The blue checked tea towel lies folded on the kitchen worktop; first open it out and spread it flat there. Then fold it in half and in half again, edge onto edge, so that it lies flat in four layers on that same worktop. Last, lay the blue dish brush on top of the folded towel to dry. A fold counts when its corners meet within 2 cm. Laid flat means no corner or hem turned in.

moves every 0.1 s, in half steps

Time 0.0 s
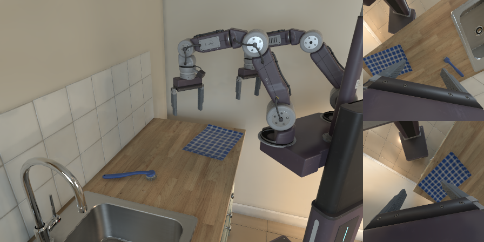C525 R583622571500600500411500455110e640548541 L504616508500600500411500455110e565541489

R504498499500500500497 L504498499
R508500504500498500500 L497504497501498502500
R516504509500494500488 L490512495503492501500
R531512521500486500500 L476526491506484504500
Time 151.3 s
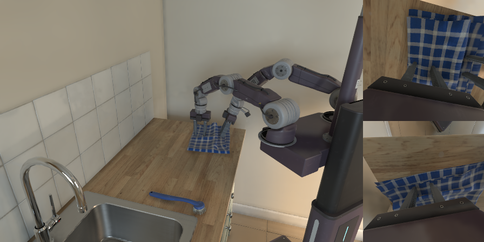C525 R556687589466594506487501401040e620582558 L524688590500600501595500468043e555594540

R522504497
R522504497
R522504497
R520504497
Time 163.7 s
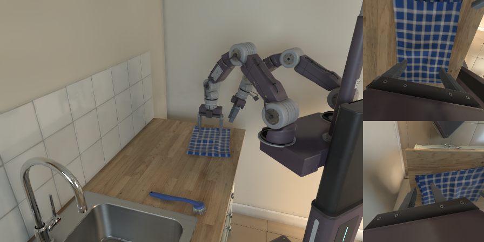C525 R570670603467594504492501400044e632570564 L535669560500600500595500468100e563557523

L502498499
hold
hold
R503498497
hold
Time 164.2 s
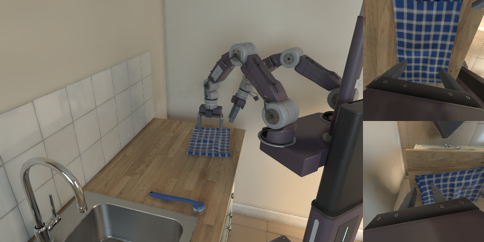C525 R570670603467594504492501400044e632570564 L535669560500600500595500468100e563557523

hold
R504498499
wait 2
R488500496501502502500 L495502487500498500500
R470500493501504504495 L488508470500494500500
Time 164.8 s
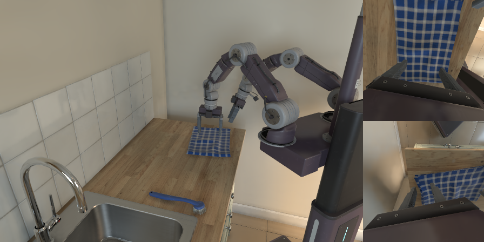C525 R569670603466594504492501400044e631570564 L534670560500600500595500468100e562557522

R442502486500506506500 L473518448500488500500
R419502481501508510492 L463526430500484500500
R406508480503508514500 L458532421500482500500
R404512480503508520497 L460536423500484500500
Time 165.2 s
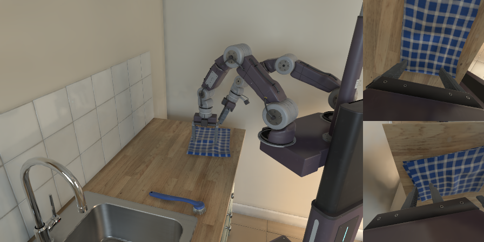C525 R551672599459591507486501401033e625577561 L526676544500600501598500480100e556557518

R409520483503506527500 L470540438498488501500
R415526487505504532500 L482540460499492503500
R420530490505502534500 L492536482
R427528491505500532497 L499528496
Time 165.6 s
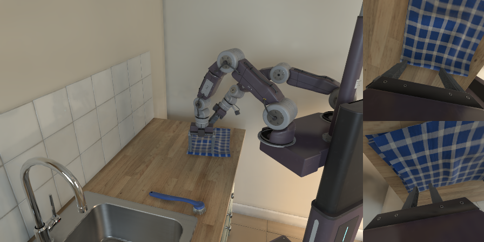C525 R533678596442580510483501401030e619588560 L522685537500600500599500485100e549562516

R447522493505500526500 L501520504
R467512497504500518500 L503512508500500500500
R485504499503500509500 L504504511
L506502513
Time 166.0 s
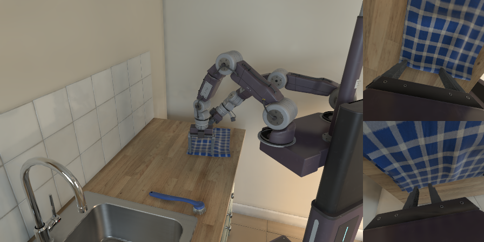C525 R526681595434574512483501401030e617595559 L522687539500600500599500485100e548564517

L506502513
L504504511
L503508508
L503512503
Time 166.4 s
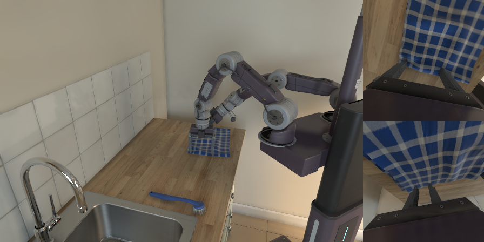C525 R526681595433574512483501401030e617595559 L522688541499600500599501485100e549565519

L504512501
L504512499
hold
L504514501
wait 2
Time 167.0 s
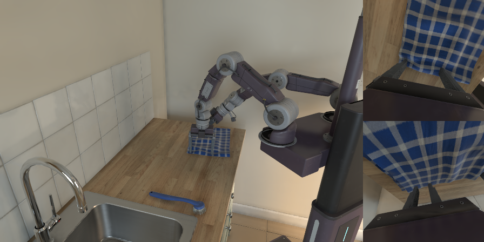C525 R527680595433574512483501401030e617595559 L522688541498600501599502485100e549566519

hold
hold
R499500503
R497500503
hold
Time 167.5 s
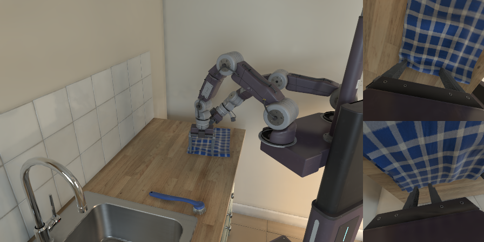C525 R526681595433574512483501401030e617596559 L522688541498600501599502485100e549566519

R501500502
hold
hold
R499504503500502500500
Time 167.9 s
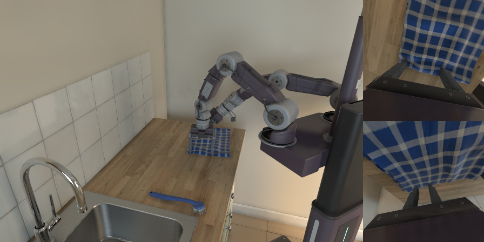C525 R526681595433574512483501401030e617596559 L522688541498600501599502485100e549566519

R499512503
R498520501500504500500
R498522501
R498522501500504500500
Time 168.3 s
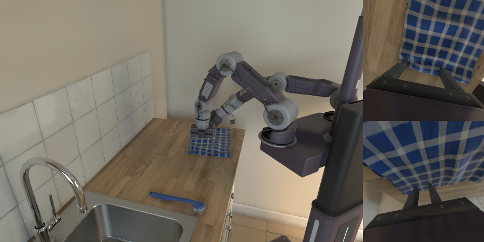C525 R526685595434574514481501402030e616599559 L522688541498600501599502485100e549566519

R499516503
R499510503
R501506502
hold
